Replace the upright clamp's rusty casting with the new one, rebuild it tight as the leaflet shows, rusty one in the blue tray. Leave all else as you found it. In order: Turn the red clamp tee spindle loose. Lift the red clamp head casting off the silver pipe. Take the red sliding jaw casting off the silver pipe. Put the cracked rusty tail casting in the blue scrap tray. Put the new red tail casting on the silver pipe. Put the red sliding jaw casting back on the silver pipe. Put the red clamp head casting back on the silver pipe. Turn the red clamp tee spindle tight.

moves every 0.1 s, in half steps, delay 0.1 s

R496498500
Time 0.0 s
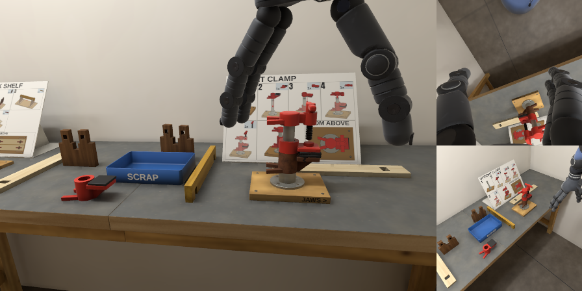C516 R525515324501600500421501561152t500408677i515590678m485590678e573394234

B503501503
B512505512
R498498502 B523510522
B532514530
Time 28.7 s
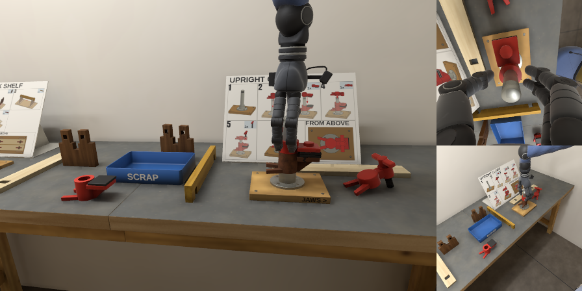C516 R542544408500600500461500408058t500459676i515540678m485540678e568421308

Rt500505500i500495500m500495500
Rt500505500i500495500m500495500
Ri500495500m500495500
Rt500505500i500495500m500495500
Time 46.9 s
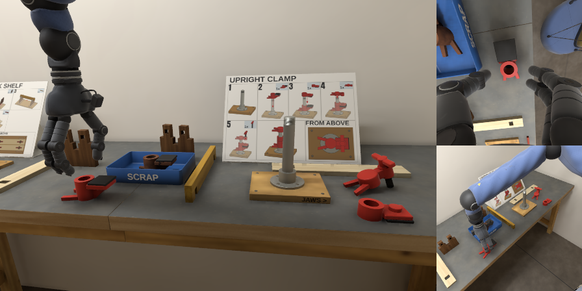C516 R418553405500600500462500408074t500451676i515548678m485547678e504429351

hold
hold
hold
hold
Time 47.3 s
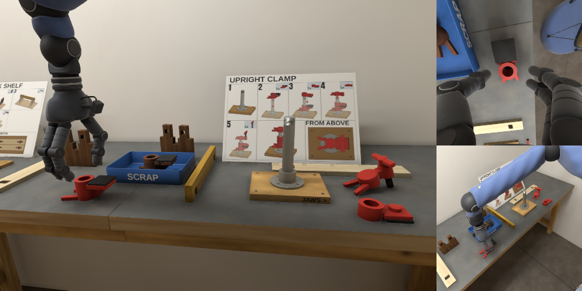C516 R418556405500600500462500408074t500451676i515548678m485547678e503431351

hold
R498510506t500505500i500495500m500495500
R499524510500502500500
R498534506i500495500m500495500
R498534502t500505500i500495500m500495500
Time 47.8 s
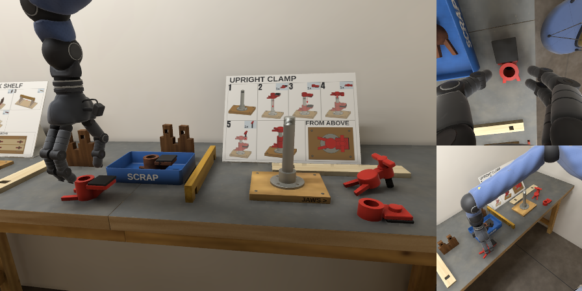C516 R418558406500600500462500408068t500454676i515545678m485545678e503433352

R498528498502500500500i500495500m500495500
R498520498t500504500i500495500m500495500
Rt500504500i500495500m500495500
R500500498t500504500i500495500m500495500
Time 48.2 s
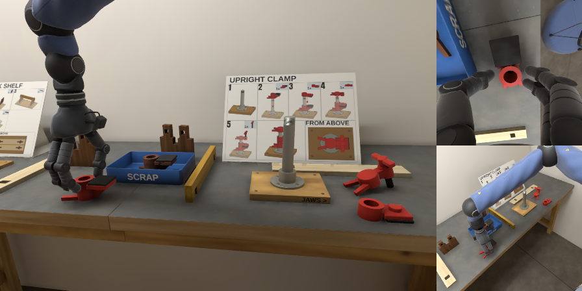C516 R418565407500600500461500408057t500459676i515539678m485539678e502438353

Rt500504500i500495500m500495500
Rt500504500i500495500m500495500
Rt500504500i500495500m500495500
Rt500504500i500495500m500495500
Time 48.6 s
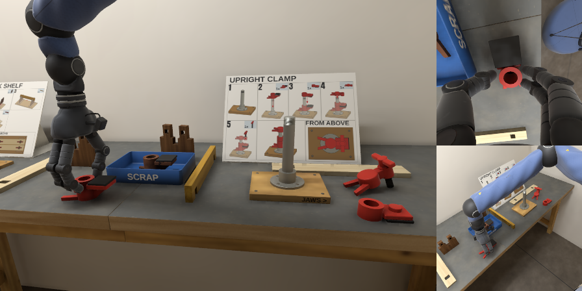C516 R418565406500600500461500408047t500464676i515533678m485533678e502438353

Rt500504500i500495500m500495500
Rt500504500i500495500m500495500
Rt500504501i500500499m500501500
Rt500500501i500499500m500499500
